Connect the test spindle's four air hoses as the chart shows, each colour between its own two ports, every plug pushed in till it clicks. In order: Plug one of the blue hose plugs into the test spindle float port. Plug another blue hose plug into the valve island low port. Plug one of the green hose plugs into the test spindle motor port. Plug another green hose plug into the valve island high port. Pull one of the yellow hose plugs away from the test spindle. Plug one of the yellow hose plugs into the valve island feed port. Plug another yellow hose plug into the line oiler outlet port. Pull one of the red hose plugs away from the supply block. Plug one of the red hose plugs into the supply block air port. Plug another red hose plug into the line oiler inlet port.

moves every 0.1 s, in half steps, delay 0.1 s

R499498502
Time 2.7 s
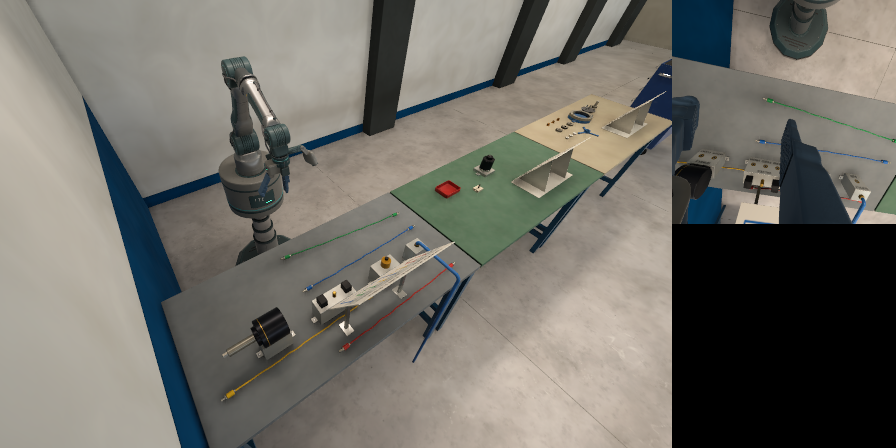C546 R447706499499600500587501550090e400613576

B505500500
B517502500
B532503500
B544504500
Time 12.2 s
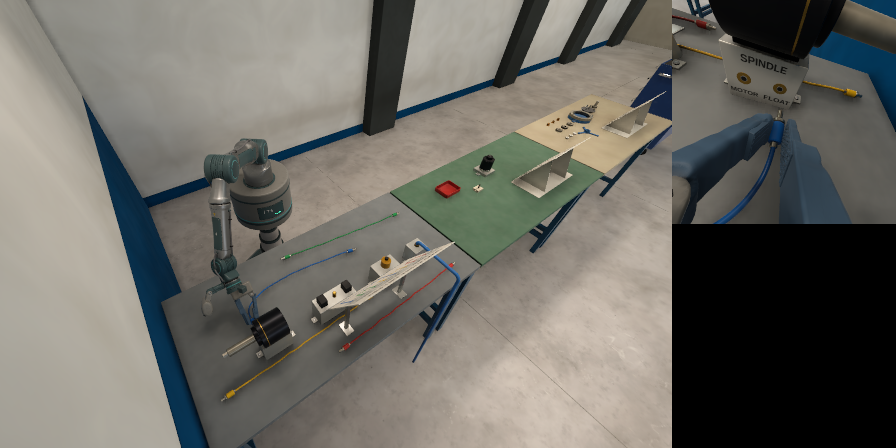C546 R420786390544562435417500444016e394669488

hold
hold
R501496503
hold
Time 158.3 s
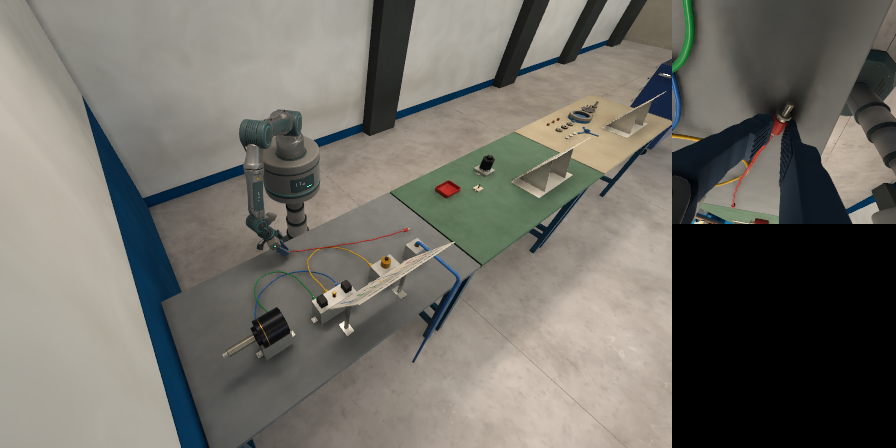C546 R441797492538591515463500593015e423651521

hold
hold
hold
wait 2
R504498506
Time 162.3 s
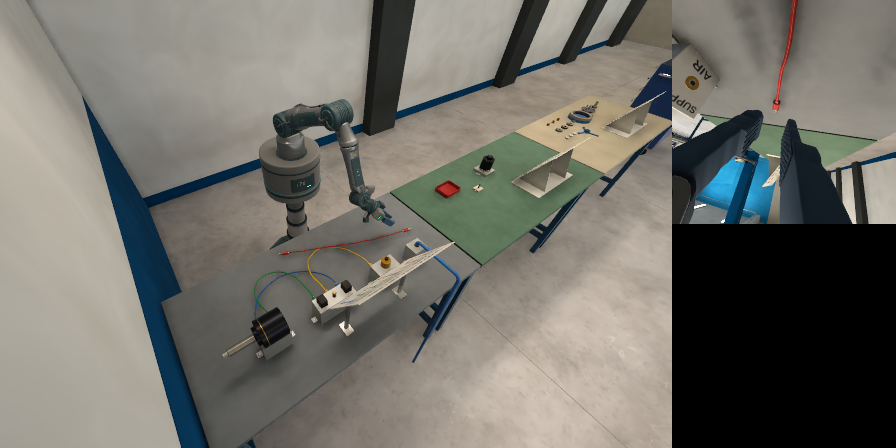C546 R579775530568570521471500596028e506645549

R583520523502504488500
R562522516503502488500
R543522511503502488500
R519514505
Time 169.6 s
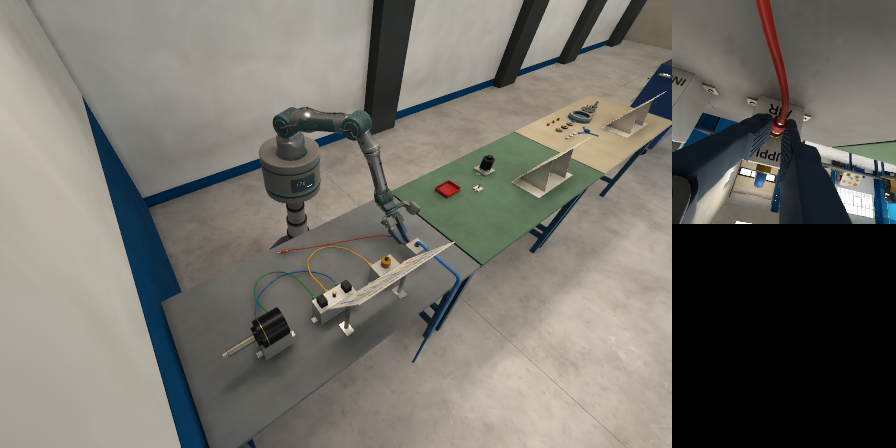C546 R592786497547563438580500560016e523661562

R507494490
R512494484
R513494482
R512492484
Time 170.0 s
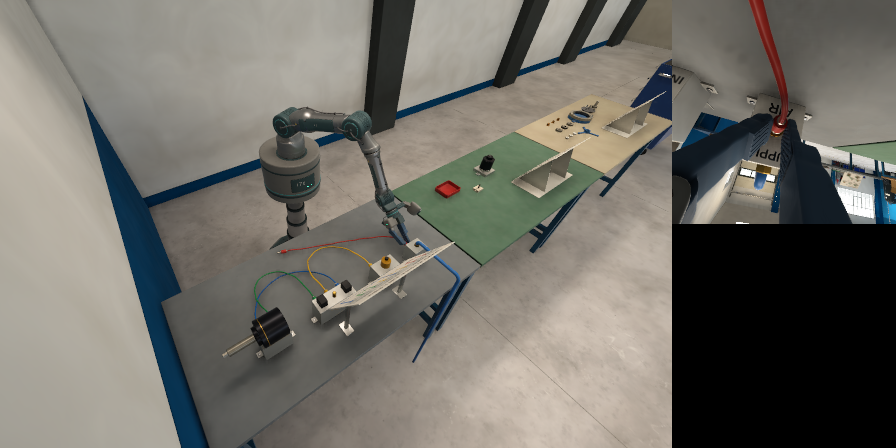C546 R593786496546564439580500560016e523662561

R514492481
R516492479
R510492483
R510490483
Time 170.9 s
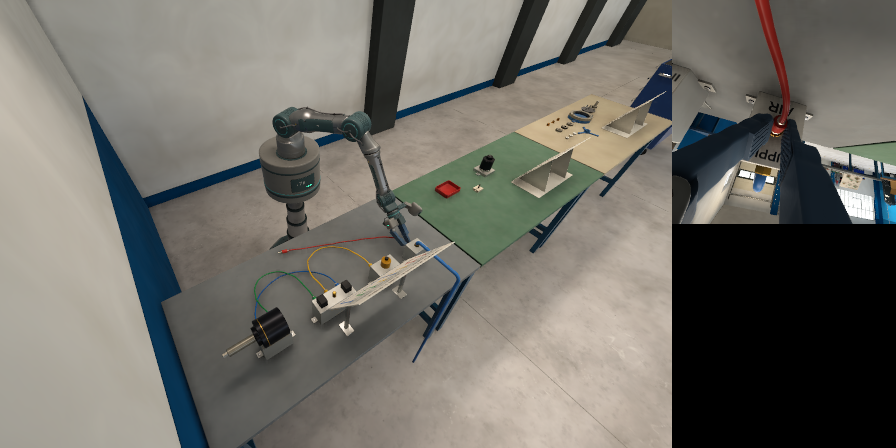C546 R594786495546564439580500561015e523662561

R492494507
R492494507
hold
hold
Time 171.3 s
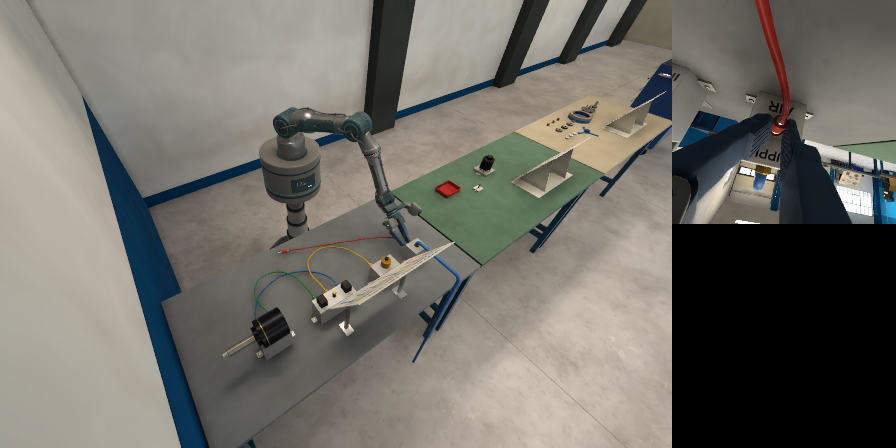C546 R594786495547563438579500561016e523662561

R496496502500500500512
R497494500
R492488507
R482480514
R459474522
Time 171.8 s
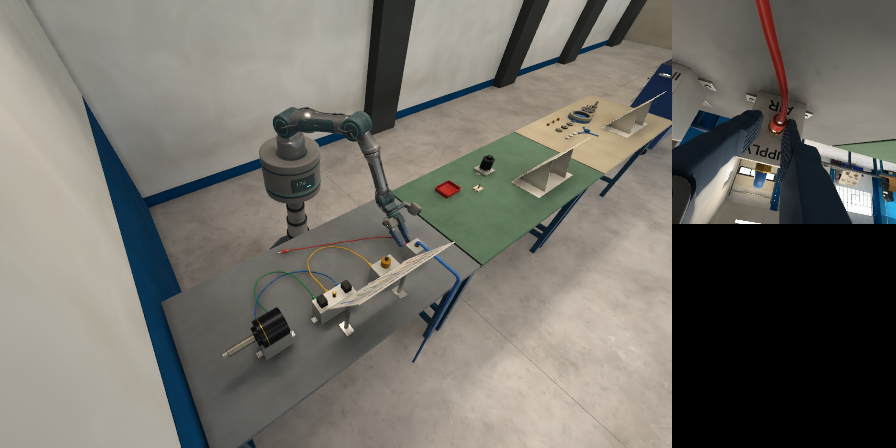C546 R593785496547563438579500561028e523659561

R434470521500504500500
R408468513500514500500
R389472506500528500500
R379478498500540500500
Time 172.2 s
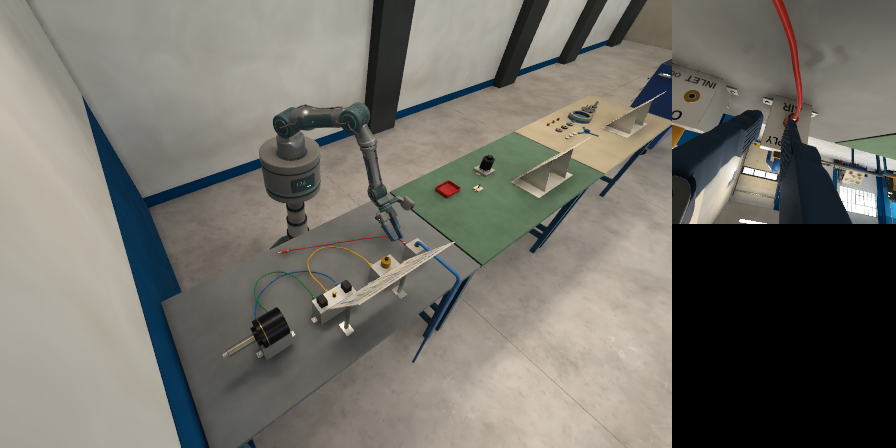C546 R578779500543563435583500555028e519648562

R373484491500546500500
R372488486499550502500
R372490484499550502500
R374490485500550500500
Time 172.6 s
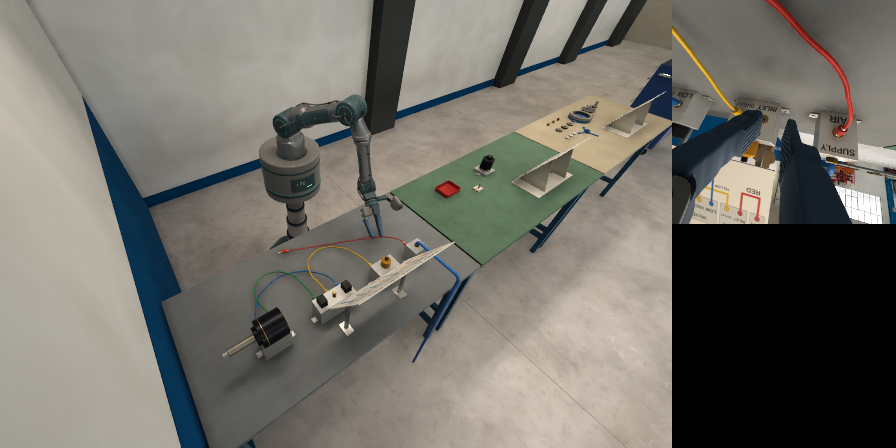C546 R551776498520563425597499525028e515643562

R371490486500552500500
R371492485500552502500
R371492486500550502500
R372494487500550502500
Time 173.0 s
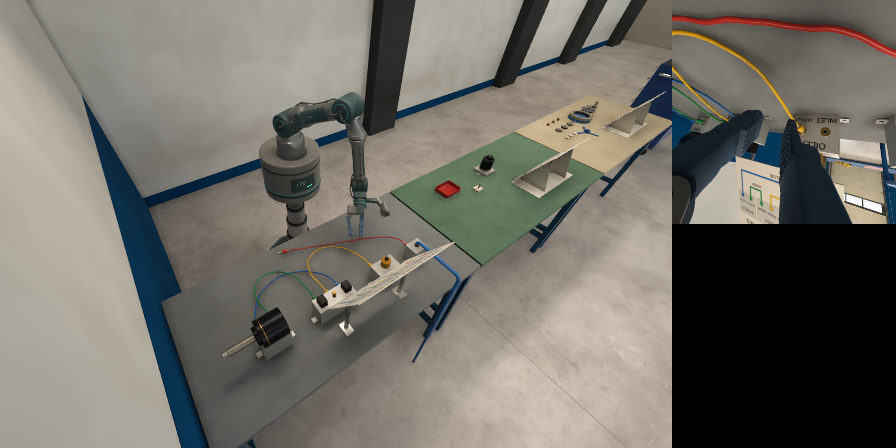C546 R524774494492563423599499489028e511640558

R371494488500550500500
R371494488500550500500
R373496489500552500500
R373496490501552502500
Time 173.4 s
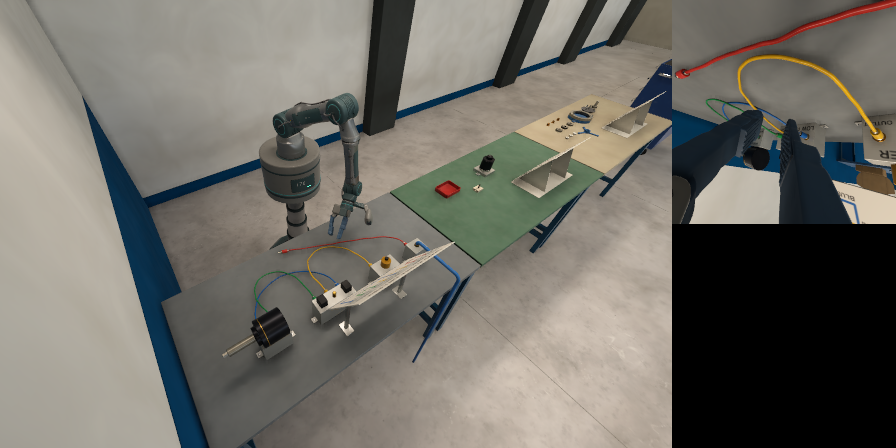C546 R497773491465564431589499454028e503639550

R374498490501550502500
R376500490500550500500
R376502492499550501500
R376506492499550501500
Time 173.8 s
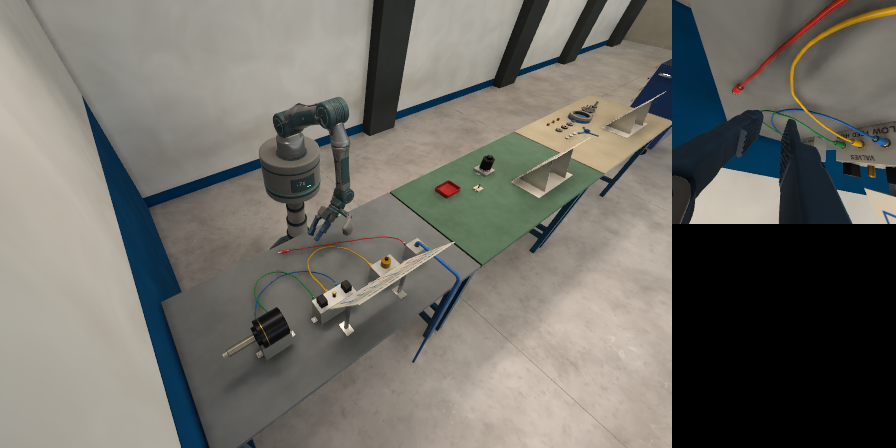C546 R471773489442564449566499425028e492640541

R380512492500548500500
R394520495500548500500
R410524497500548500500
R434528501500542500500
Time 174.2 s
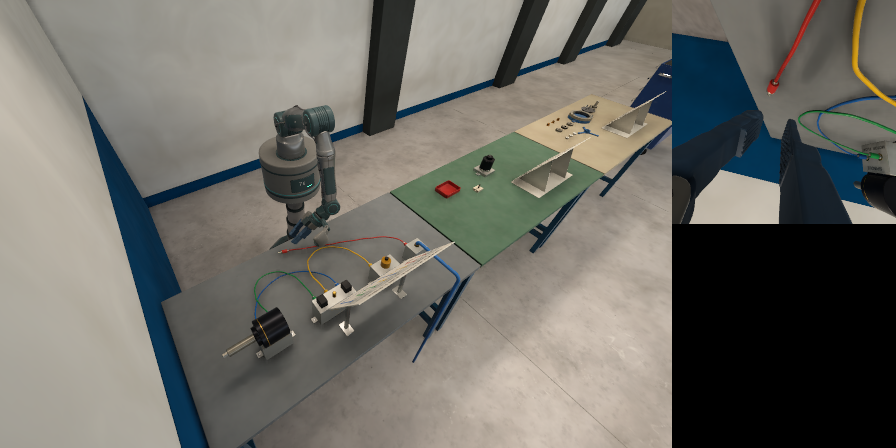C546 R447777487428564473534499406028e479645530

R454526502500532500500
R477514502500518502500
hold
hold
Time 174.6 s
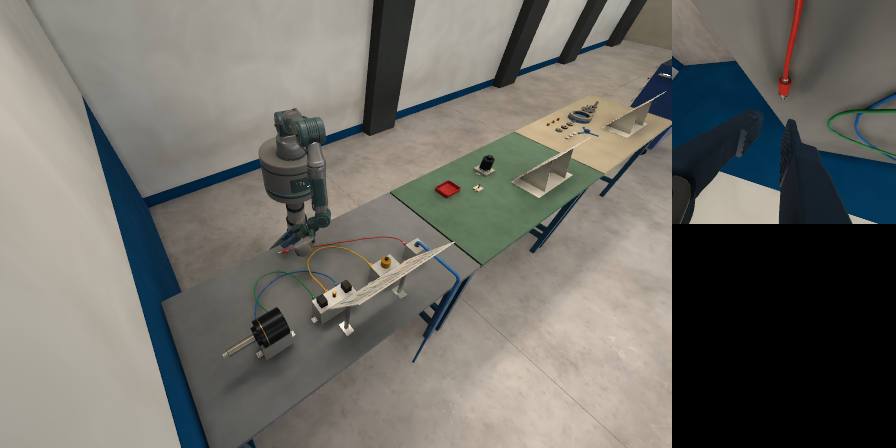C546 R438781487424564489515500401028e475651526

hold
hold
R500498502
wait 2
R502498504
hold
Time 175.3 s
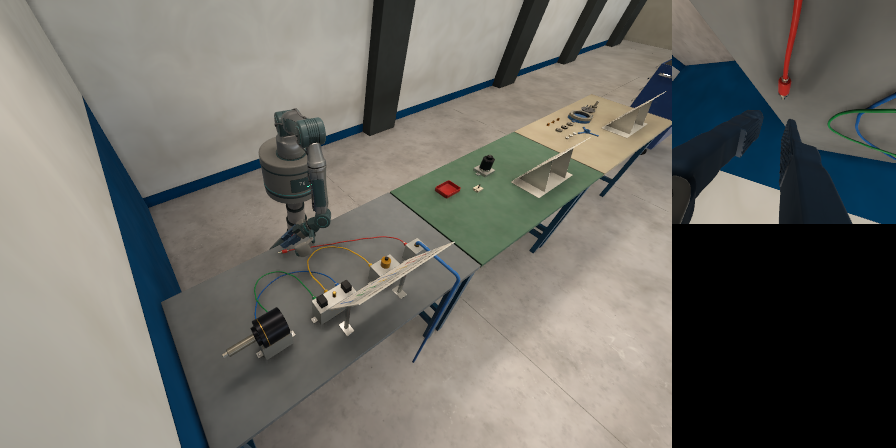C546 R438781487424563488515500401028e475651526

hold
hold
R500516504
R499536506
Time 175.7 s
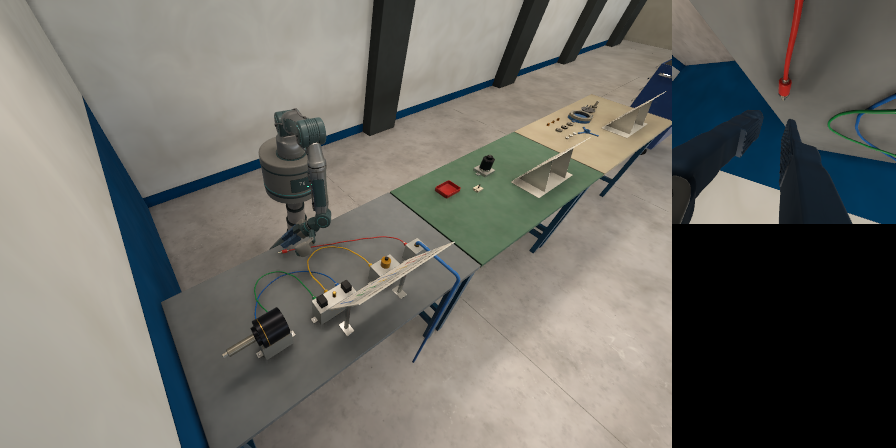C546 R438783487424564488515500401028e476652526

R501546506500498500500
R501544506
R499536504500498500500
R499528504
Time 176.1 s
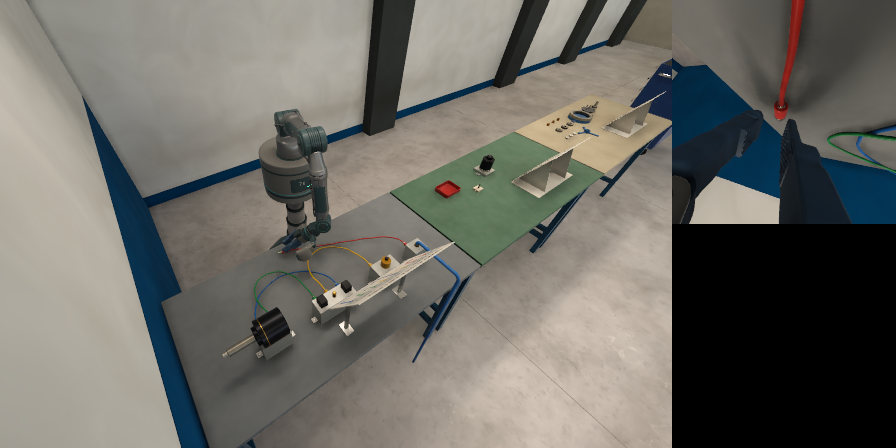C546 R438792488424563488516500401028e477661523

R499520504500498498500
R500512502
R500504502
hold
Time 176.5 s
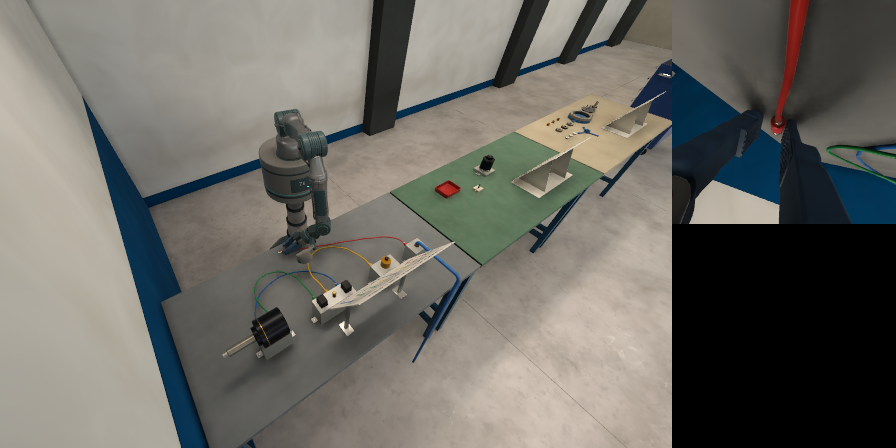C546 R438796488424564487517500401028e477663523

R500500502500500500472
hold
hold
hold
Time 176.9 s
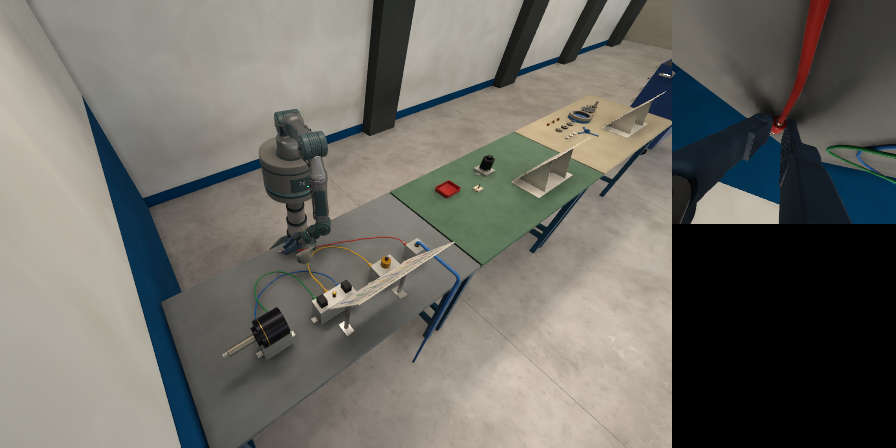C546 R438796488424564487517500401015e477663523

hold
hold
R504484503
R510464502500498500500
R528444502500486500500
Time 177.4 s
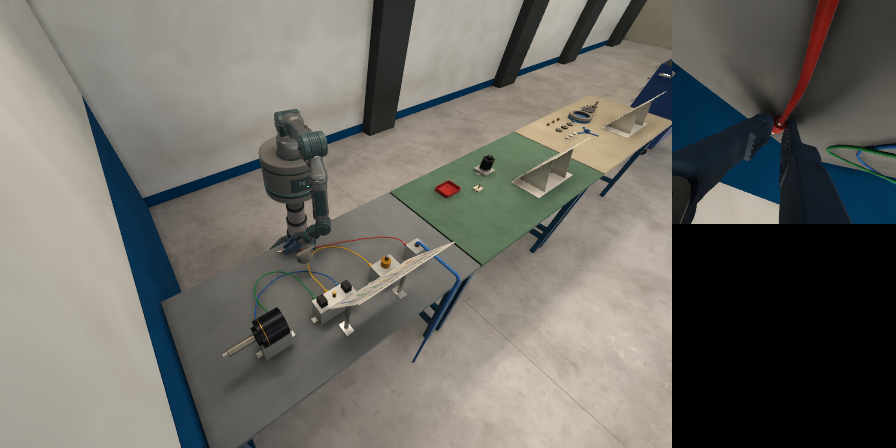C546 R439794488424564487517500401015e478660524

R548436502500474500500
R573442501500460500500
R589454499499452502500
R601466498499448502500
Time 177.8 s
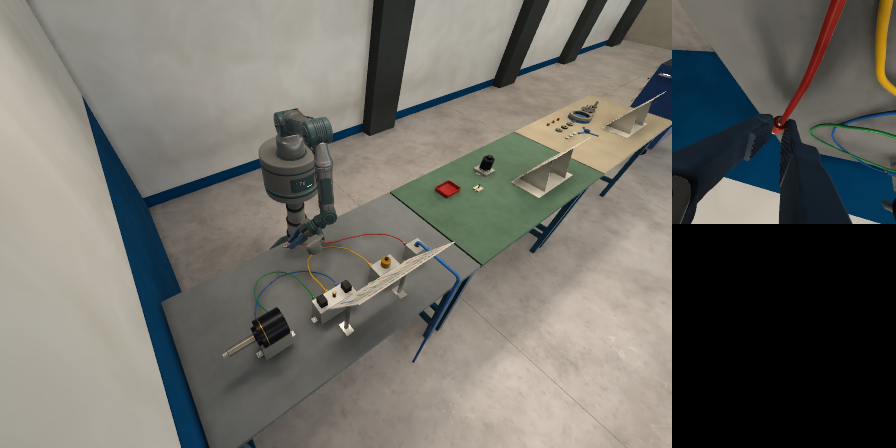C546 R451782488430564469540500408015e486648532

R605474499500448500500
R604480498498448499500
R604484499498448499500
R606488500501448499500
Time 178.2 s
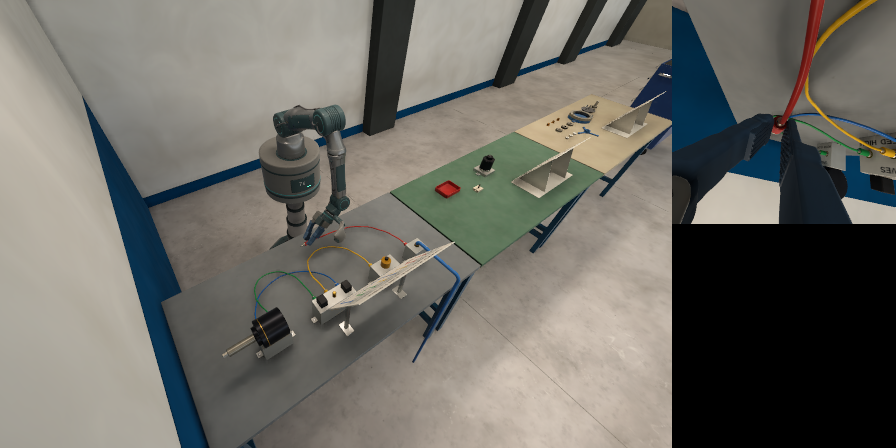C546 R474777487447563444572500431015e497643542

R608490499501446499500
R608492499500446500500
R607494501499446498500
R607498502499446498500
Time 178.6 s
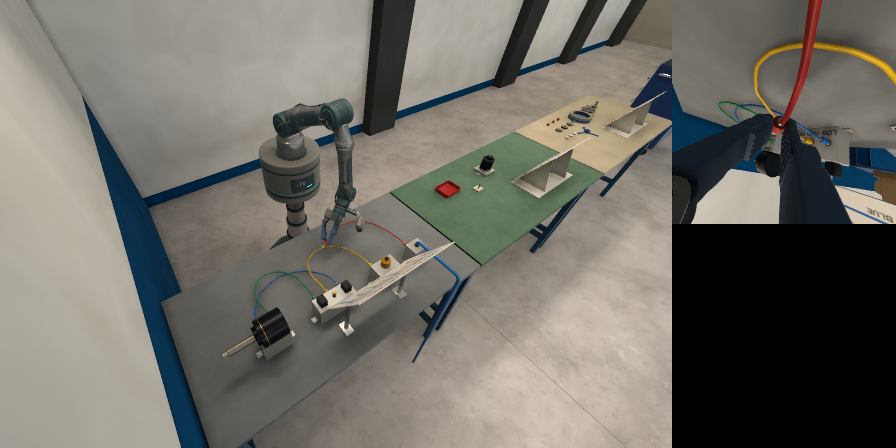C546 R498775487472563428594501465015e503641549

R608500501499446498500
R608502499500448498500
R608506498502448500500
R606514494502446500500
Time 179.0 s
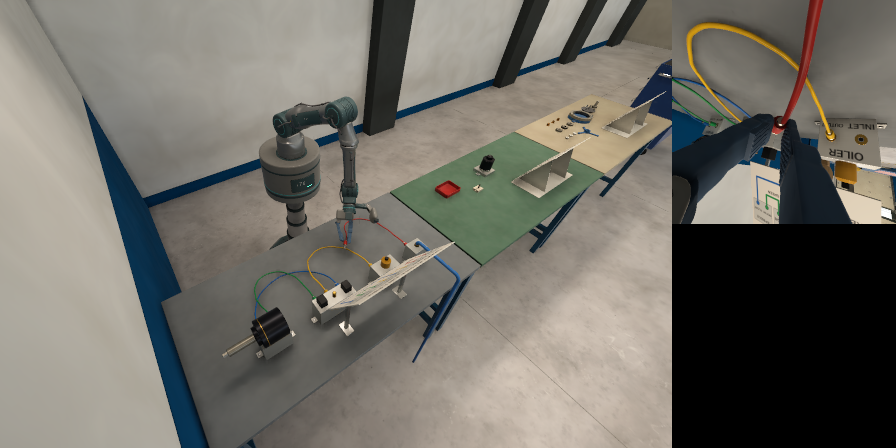C546 R523776487503563423600501504015e507642551

R601520490500444498500
R587528486500446498500
R569532481501448498500
R546532481501454498500
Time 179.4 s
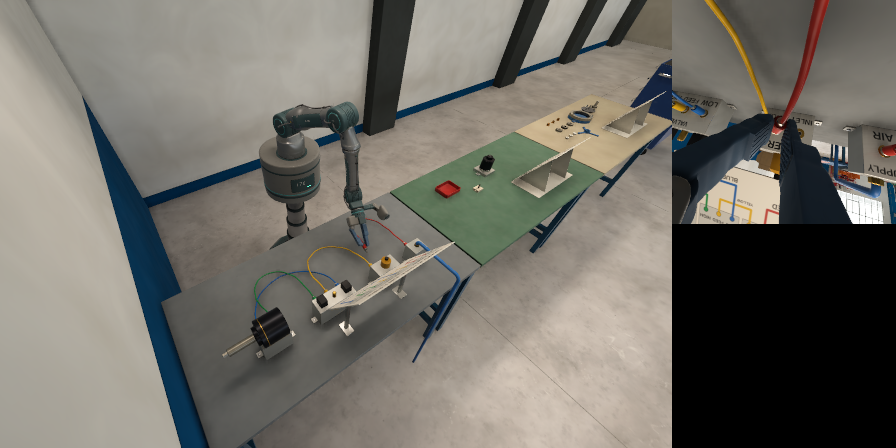C546 R544782485532564430590501543015e506649546

R526528482501464498500
R509516489501480498500
hold
hold
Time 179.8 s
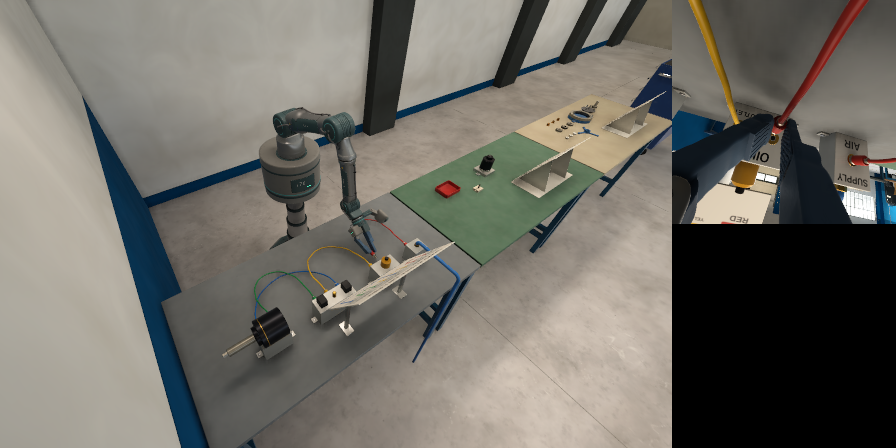C546 R550787483547564440579500562015e503654541

hold
hold
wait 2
R497496500
R496496499
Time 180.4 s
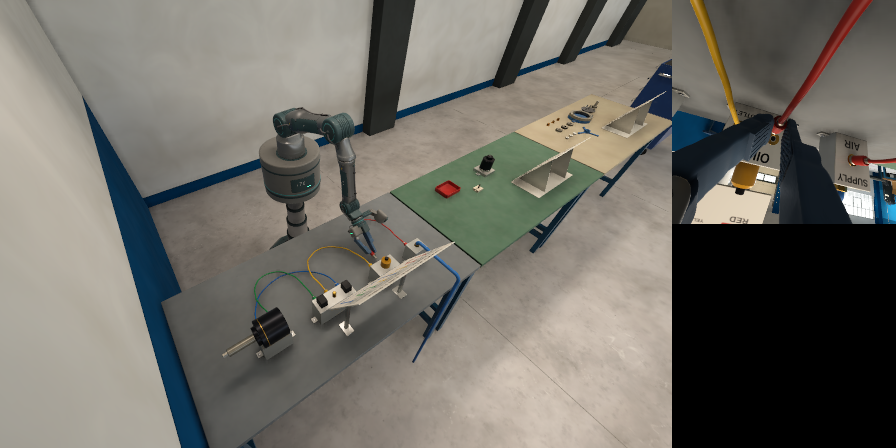C546 R550787483547564439579500561015e503654541

hold
hold
hold
R512494491498500499500
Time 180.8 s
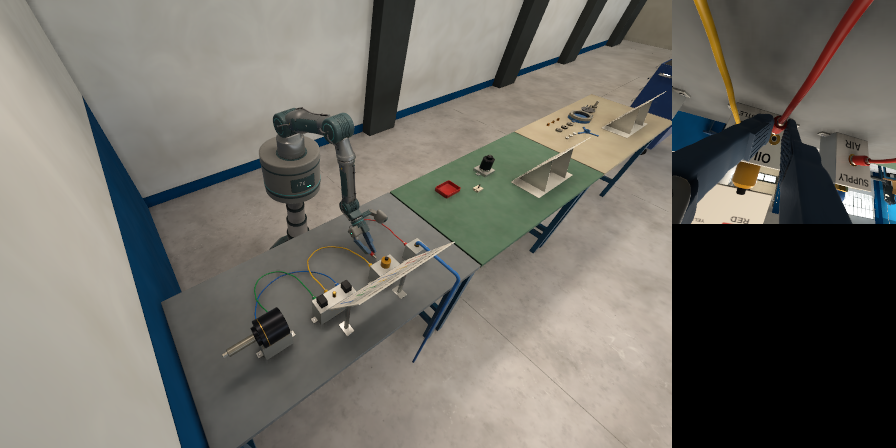C546 R549787482547564439579500561015e502654541

R524490478
R527490475
R521492479
R516494482
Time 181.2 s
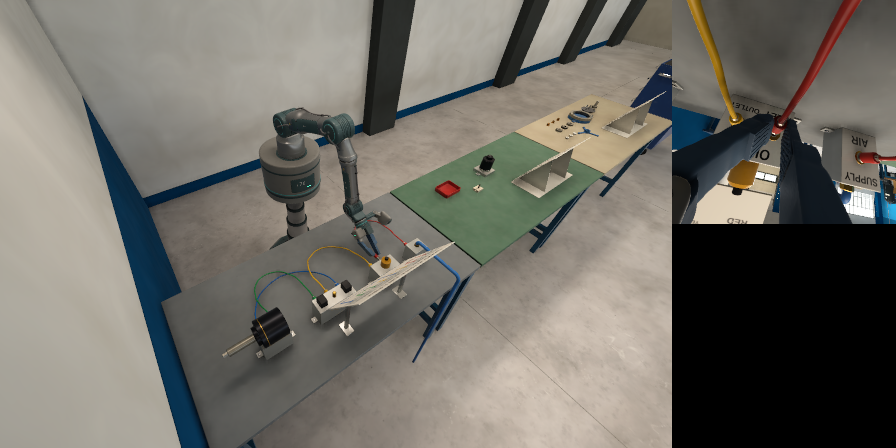C546 R555786477547564439579500561015e503655541

R512496484
R508496486498498499500
R507496488
R506496489
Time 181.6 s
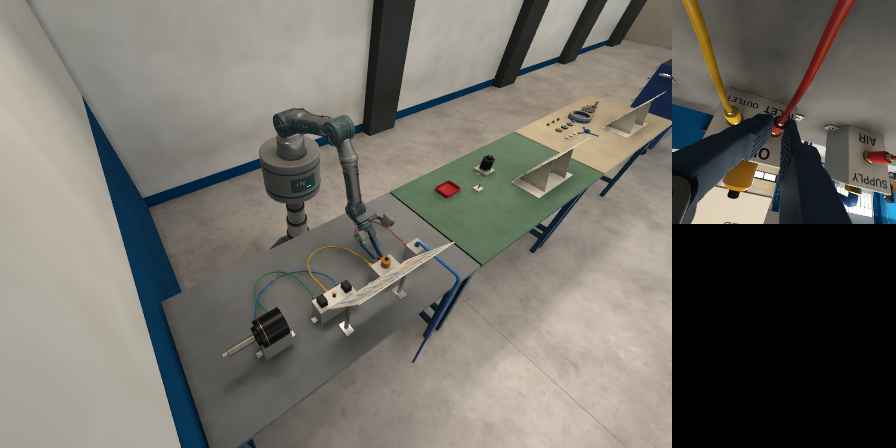C546 R557786474548563439579500562015e503656540

R506496489
R505496491
hold
hold
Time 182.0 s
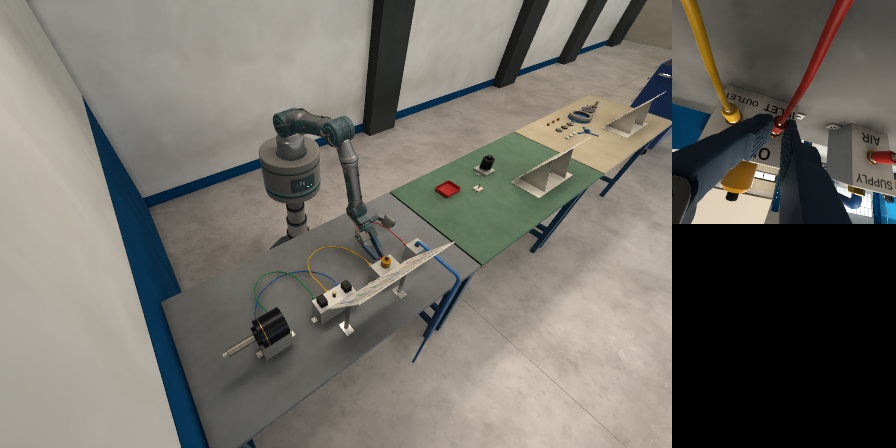C546 R558786473548563439579500562014e503657540

hold
R505494491
R509494485
R512494481
R514494478
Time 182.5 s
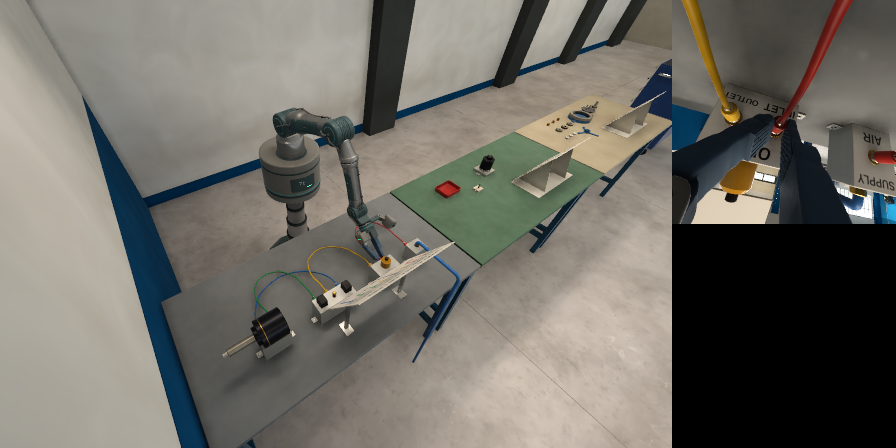C546 R559786472547564440579500562014e503657540

R516492477
R513492480
R514492478
R516492477
